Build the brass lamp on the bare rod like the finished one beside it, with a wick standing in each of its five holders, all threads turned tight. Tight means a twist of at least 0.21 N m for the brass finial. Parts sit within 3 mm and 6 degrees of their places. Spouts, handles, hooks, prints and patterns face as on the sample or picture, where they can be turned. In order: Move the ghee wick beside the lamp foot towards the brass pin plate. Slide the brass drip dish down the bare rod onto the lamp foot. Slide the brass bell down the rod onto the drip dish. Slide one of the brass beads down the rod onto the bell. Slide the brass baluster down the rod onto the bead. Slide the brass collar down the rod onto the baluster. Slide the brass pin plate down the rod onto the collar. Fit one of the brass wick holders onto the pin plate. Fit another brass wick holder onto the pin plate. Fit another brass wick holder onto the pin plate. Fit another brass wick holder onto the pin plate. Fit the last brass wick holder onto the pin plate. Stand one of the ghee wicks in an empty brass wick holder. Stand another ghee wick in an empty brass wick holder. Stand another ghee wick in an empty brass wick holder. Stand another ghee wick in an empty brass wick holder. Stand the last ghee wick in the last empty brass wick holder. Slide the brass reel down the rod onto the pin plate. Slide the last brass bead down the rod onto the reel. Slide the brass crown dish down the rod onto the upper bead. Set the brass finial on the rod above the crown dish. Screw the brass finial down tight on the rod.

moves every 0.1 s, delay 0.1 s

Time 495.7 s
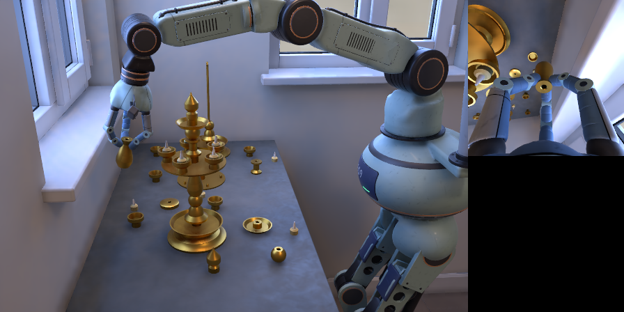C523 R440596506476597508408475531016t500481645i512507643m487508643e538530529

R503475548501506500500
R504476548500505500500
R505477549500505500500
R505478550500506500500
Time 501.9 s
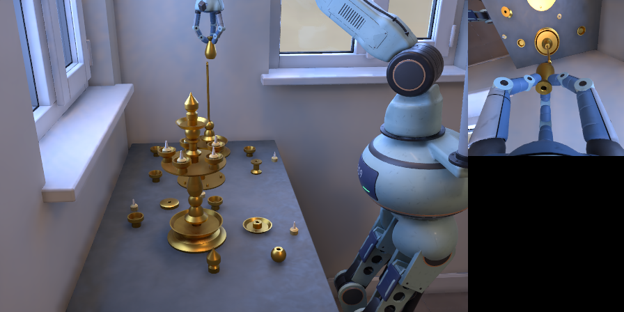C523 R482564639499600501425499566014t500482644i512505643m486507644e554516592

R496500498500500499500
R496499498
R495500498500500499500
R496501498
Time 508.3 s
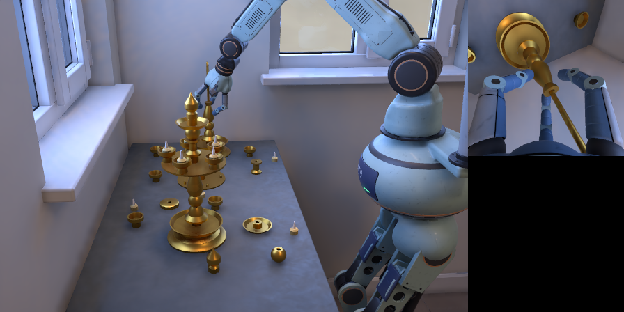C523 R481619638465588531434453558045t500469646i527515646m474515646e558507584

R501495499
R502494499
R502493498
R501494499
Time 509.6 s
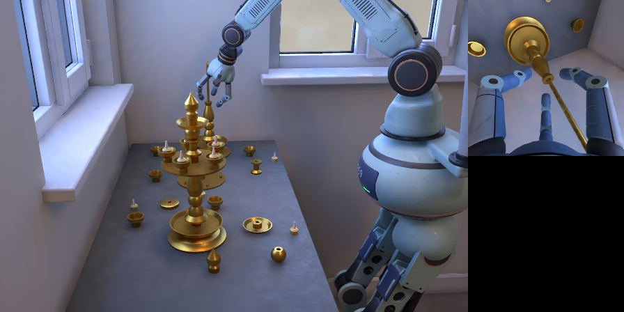C523 R484609632467590529428456554059t500462647i532518647m468519647e563501580

R506487453501488492500i503502500
R500494449501485491500
R494501449500484491500
R489506451500484491500
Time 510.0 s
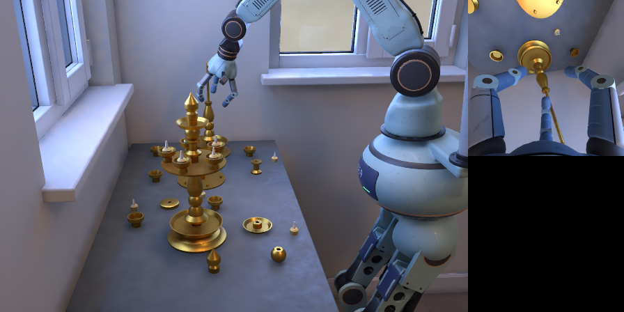C523 R486605611472593525414464537069t500457646i537521647m463521647e567494570

R486510454500484491500
R485514456499484491500
R484516458499483492500
R483518459499483492500
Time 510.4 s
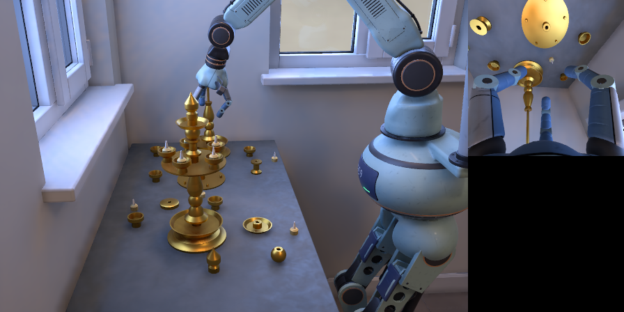C523 R479611589480596518403478511070t500457646i537521647m463521647e559499562

R484519461498483492500
R484520463498483493500
R483522462498483493500
R483525462498483494500
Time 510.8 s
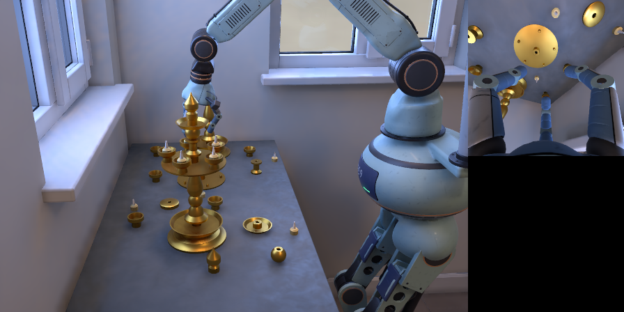C523 R472619571488598512402489486070t500457646i537521647m463521647e550507557

R483527461497483494500
R483529461497483494500
R483531462496484494500
R484535465496485495500
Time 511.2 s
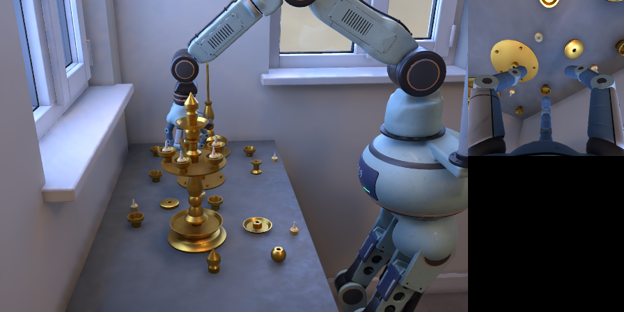C523 R465630556494600506407497465070t500457646i537521647m463521647e542517553

R485538468497486496500
R489535475497488497500
R493531485498491499500
R497521492498495500500
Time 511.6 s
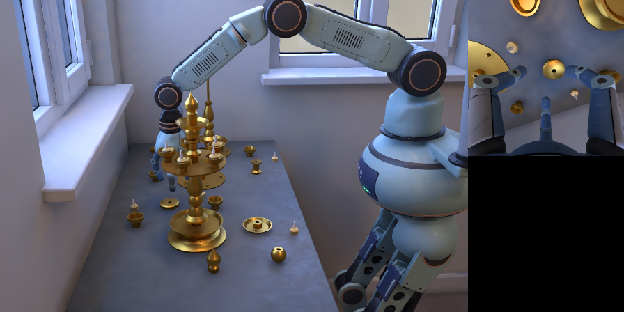C523 R459648543500600501416500446070t500457646i537521647m463521647e532537547

R499510497499498500500
hold
R500501501
hold
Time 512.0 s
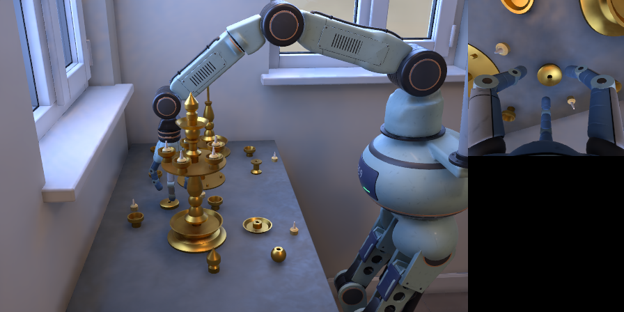C523 R459650542500600500417500444070t500457646i537521647m463521647e531539547

hold
R500501500
R500506500
R499513501
R499518502
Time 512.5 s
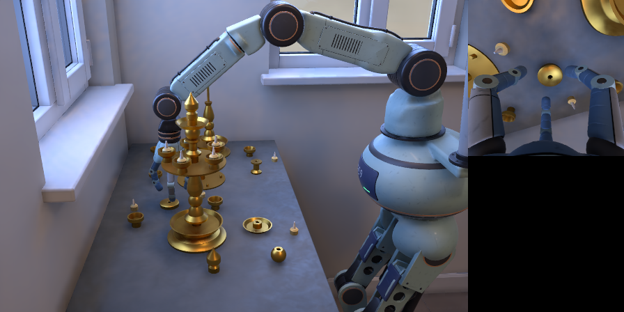C523 R459651542500600500417500444070t500457646i537521647m463521647e531540547

R499518501
R500515500
R500511500
hold
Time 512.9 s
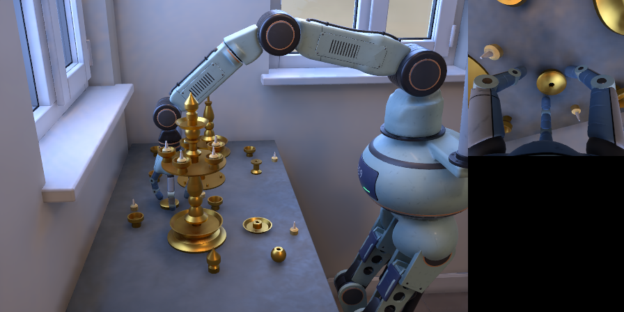C523 R459659543500600500417500444070t500457646i537521647m463521647e529545547

R500502500
hold
Rt500505500i496498500m504498500
hold
Rt500505500m504498500
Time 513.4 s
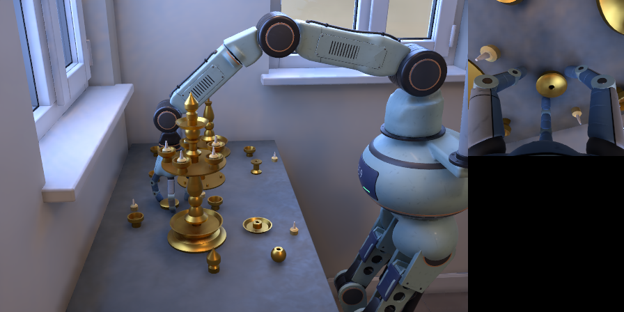C523 R459660543500600500417500444067t500459646i537521646m464521647e529546547

Rt500505500i496498500m504497500
Rt500505500i496498500m504497500
Rt500505500i500501500m504497500
Rt500505500i501501500m500501500
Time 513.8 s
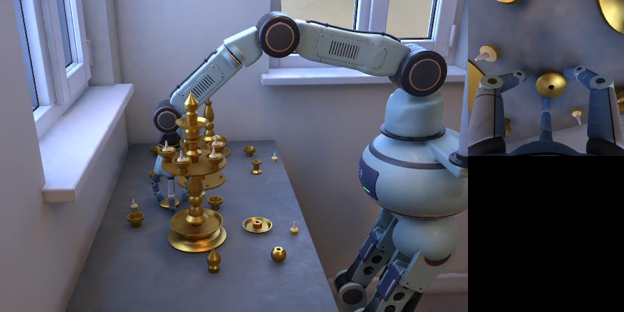C523 R459660543499600500417499444059t500465646i535520646m467519647e529546547

R501502500500500499500t500505500m499501500
Rt500505500
Rt500505500
Rt500505500
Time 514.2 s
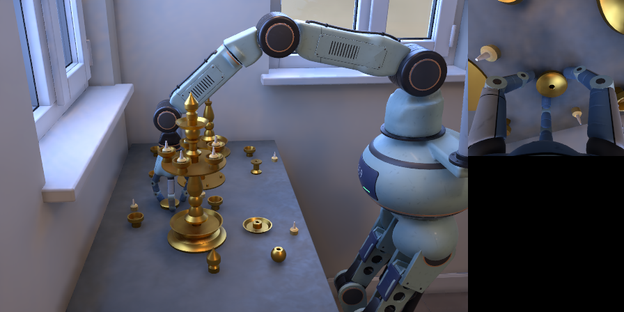C523 R459660543500600500417500444055t500471646i534520646m467519646e529546547

Rt500505500
Rt500505500
Rt500505500
Rt500505500
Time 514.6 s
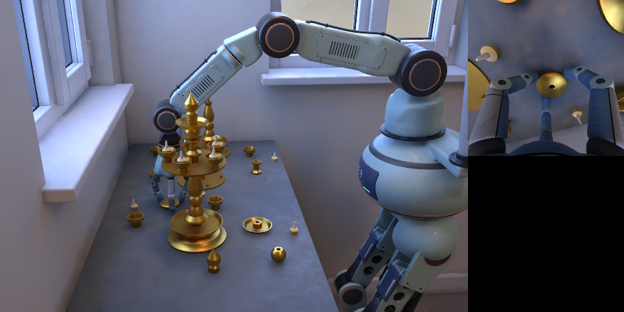C523 R459660543500600500417500444051t500478647i535520646m467520647e529546547

Rt500502499i497498500m504497499
Rt500508496i488493498m512492497
Rt500514493i480488494m520488493
R500501500t500515492i479488493m521488492
Rt500514493i481489493
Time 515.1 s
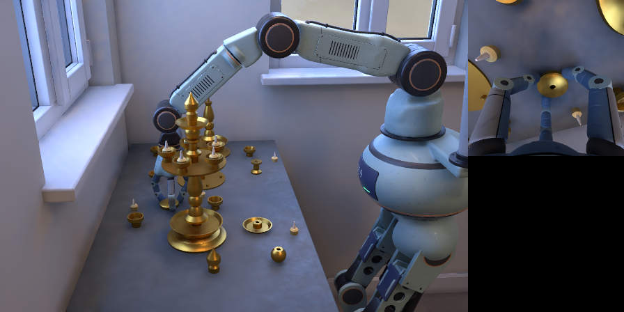C523 R459660542500600500417500444045t500481646i532518646m469518646e529547547

hold
hold
R500500500i481490494m520488493
R500497501
R501489503
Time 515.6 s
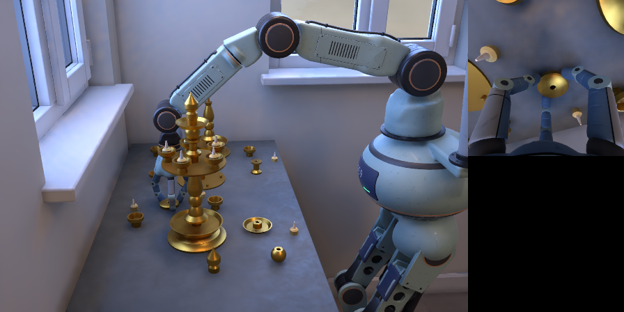C523 R459660543500600500417500444044t500482645i532518646m469518646e529546547

R503478506500501500500
R508468515500504500500
R512461526500507500500
R515461534500510500500
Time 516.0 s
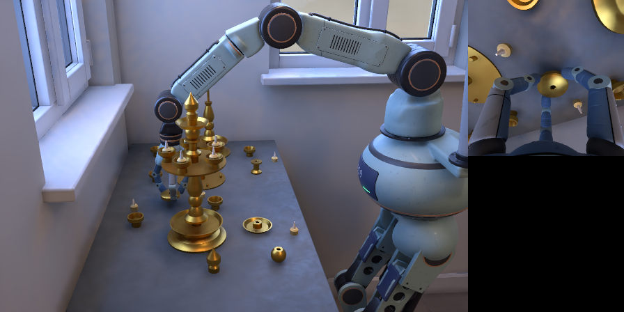C523 R461649547500600500415500447044t500482645i532518646m469518646e533534551

R517464537500511500500
R518467539500511500500
R519468541500512499500
R519469542500513499500
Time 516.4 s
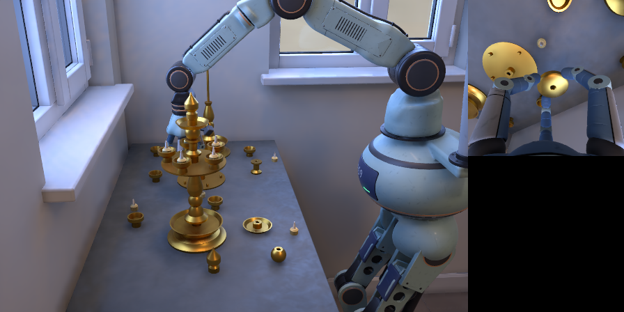C523 R468636562499600500408499460044t500482645i532518646m469518646e539523557

R520470543500513500500
R520470543501513500500
R520470542501514499500
R519471542500515499500
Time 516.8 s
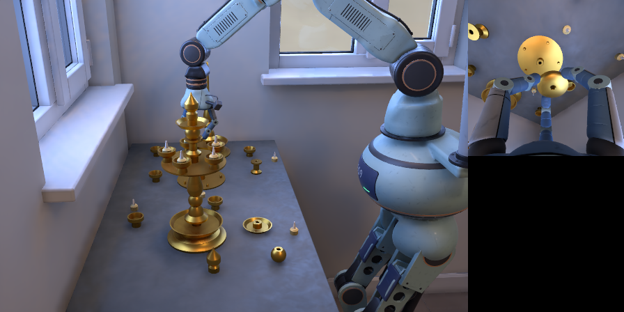C523 R477621582499600500402499481044t500482645i532518646m469518646e549510567

R519471543500515500500t500512494i480490493m520487492
R519471544500515500500
R518471543500514500500
R517471542501514499500
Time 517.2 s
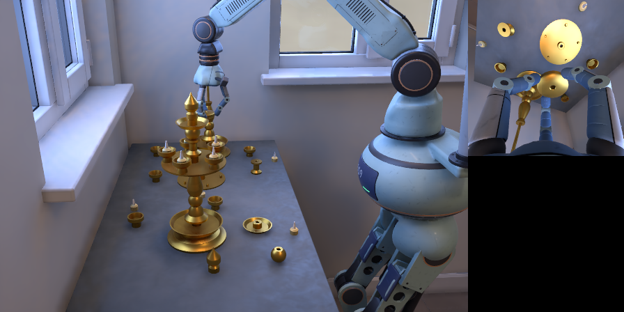C523 R485610599500600499400500501044t500481645i531518646m468517646e555505573

R517470543501515499500
R516470544500514500500
R515470545500513500500
R513470543501513500500
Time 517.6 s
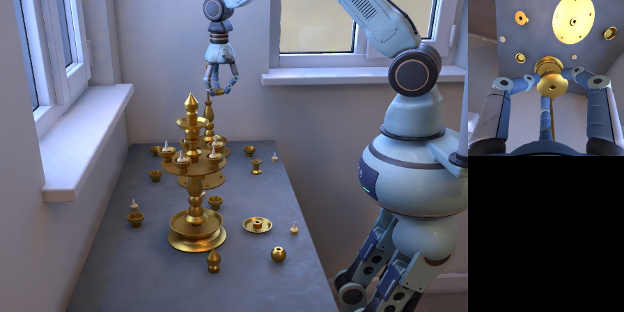C523 R492597618500600499403500523044t500481645i531518646m468517646e562501579

R509469543501512500500
R503467542500512500500i482489493m521489492
R496467541500511500500
R483470531501510499500
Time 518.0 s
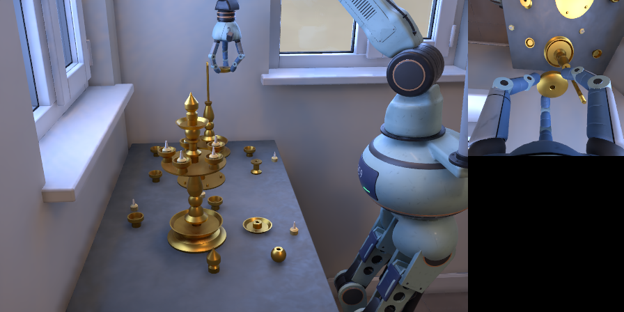C523 R496584637500600499409500540044t500481645i531518646m468517646e565502587

R472476518501508500500
R470485503501505500500
R474492492500503500500
R485497491
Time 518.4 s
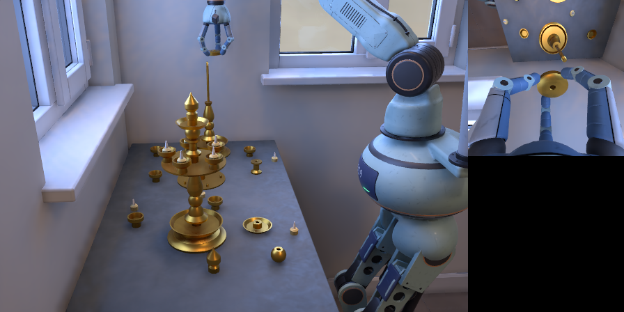C523 R485573645501600500414501551044t500481645i532517646m469518646e554518595

R494499496501501501500
hold
R500499499
hold
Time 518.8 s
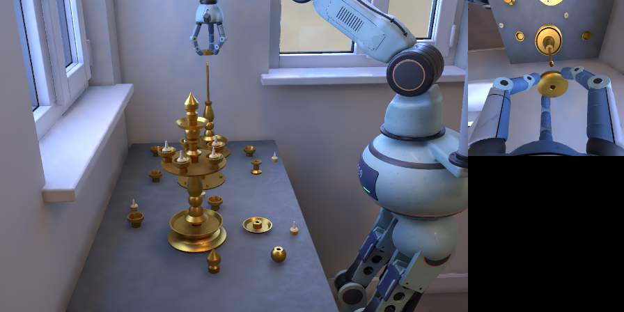C523 R483573643500600500415500553044t500481645i532517646m469518646e554518594

hold
Rt500512495i481490493
hold
hold
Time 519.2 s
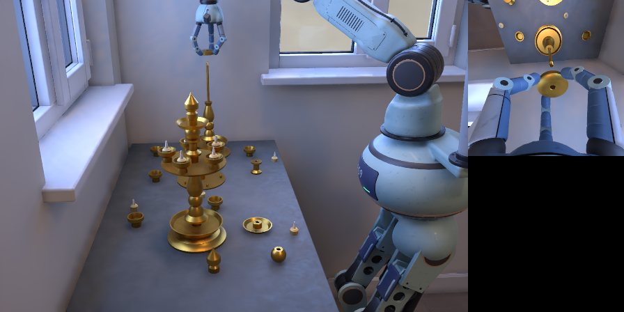C523 R482573643500600500415500553044t500481645i532517646m469518646e554518594

R501500498
R501501496
R500501495500500501500
R500501495
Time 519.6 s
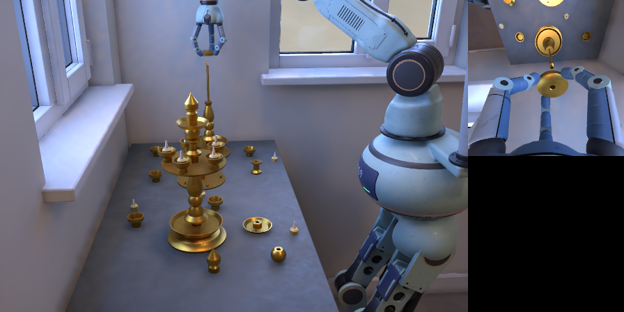C523 R482574641499600500415499553044t500481645i532517646m469517646e555516593

R501501495
R501501495
R500501495500500501500
R500501495
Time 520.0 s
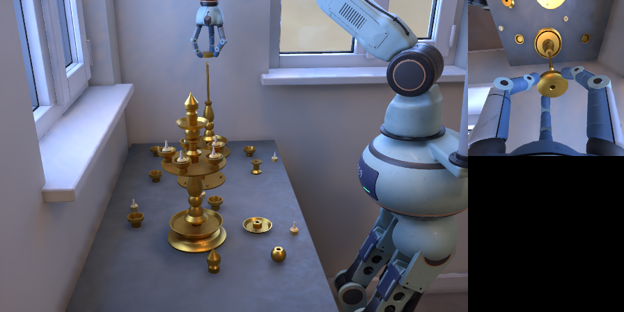C523 R483574640499600500415499553044t500481645i532517646m469517646e555514592

R500500495
R500501495500500501500
R500502496
R501503496
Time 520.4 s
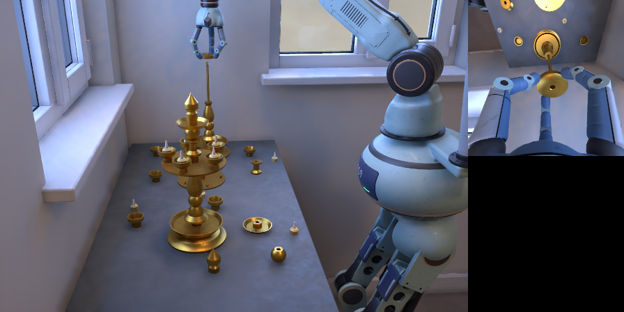C523 R483575637498600500415498553044t500481645i532517646m469517646e556512590

R500503497
R500504499
R500505500
R500504500
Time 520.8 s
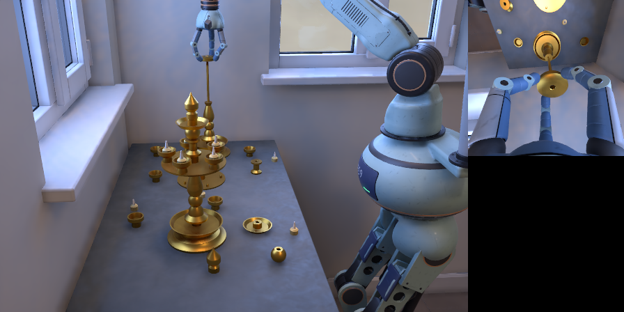C523 R483577637498600500415498553044t500481645i532517646m469517646e557511589

R500504499
R500504499
R500504500
R500505500
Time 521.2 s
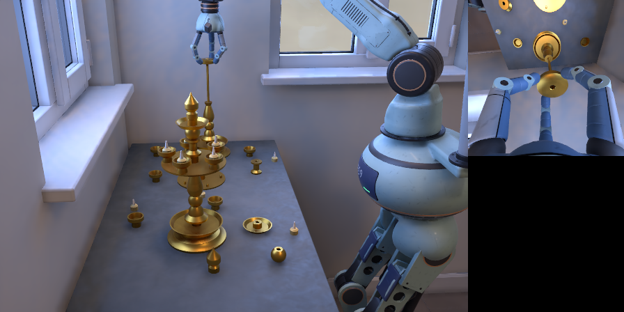C523 R483579636498600500415498553044t500481645i532517646m469517646e557511589

R501505500
R500504500
hold
R500500500
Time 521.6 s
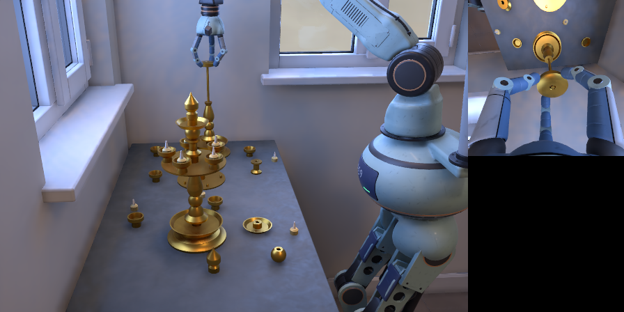C523 R483582637498600500415498553044t500481645i532517646m469517646e556511589

hold
hold
R501505500501500502500t499509497i483491494m518489494
R501510499502500504500t499508497i485492494m516490494
R501512499504500507500t499508497i486493495m515492495
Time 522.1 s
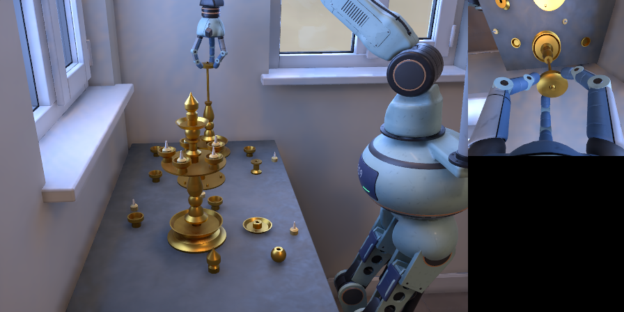C523 R483583637496600501415496553045t500480646i532517646m469517646e557511589

R502514498506499510500t499508497i488494496m514493496
R503516498508499512500t499508497m513493496
R503519498508500512500t499507497i489494497
R502519498507500511500t499506498
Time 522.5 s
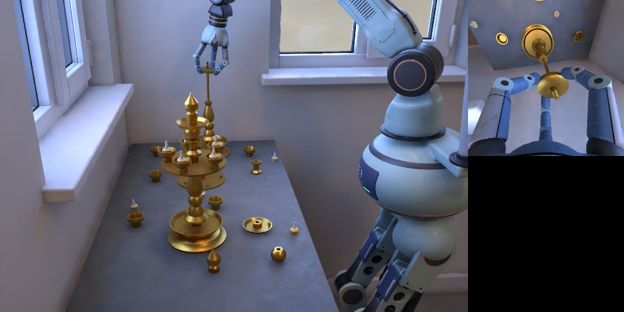C523 R483589636478597512418475551044t500482645i532517645m468517646e564501583

R502519498507500510500t499505498i489495497
R502521498505500507500m513493496
R501523499502500504500t499504498
R501531499t499503499m514494496
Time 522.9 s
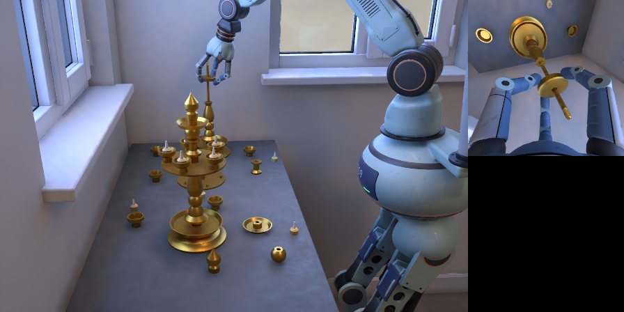C523 R483598636468593520421462549043t500483645i532517645m467516646e566499581

R501537499t499502499m514495496
R501533499t499502499i488496497
R501524499t499502499m515496496
R501516499
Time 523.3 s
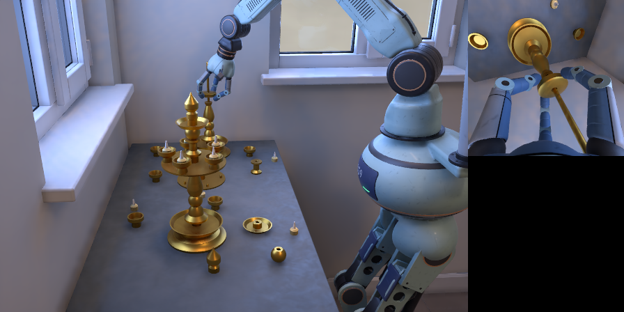C523 R483611636468593520421462549043t500483645i532517645m468516646e563502584

R501511499t499502499
R501506499t499502499
Rt499502499m514496496
hold
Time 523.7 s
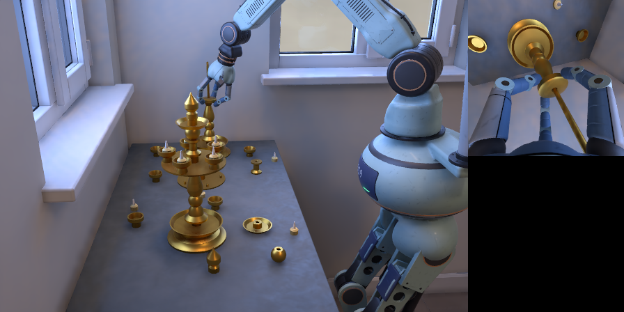C523 R483614636467592520421462549043t500483645i532517645m468516646e561504585

Rm515497496
Ri491497498m511497498
Rt500501500i497499500m504499500
R501499499t500499500i501501500m499500500
R502498498t500497500i502502500m497501500
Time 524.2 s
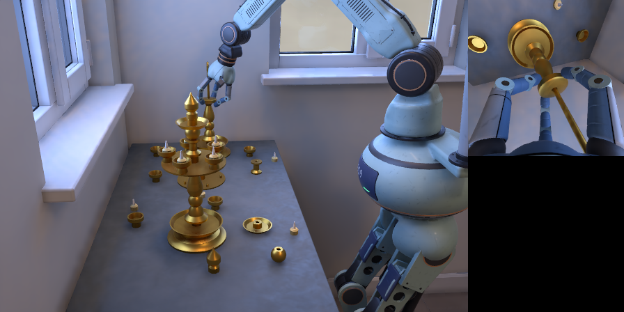C523 R483615636468593520421462549045t500483645i533517646m467517646e561504585

R504496497t500495500i504502500m496502500
R505495497t500477501i511507500m489508500
R506495497t500478501i509506500m491507500
Rt500484501i503503501m497504500
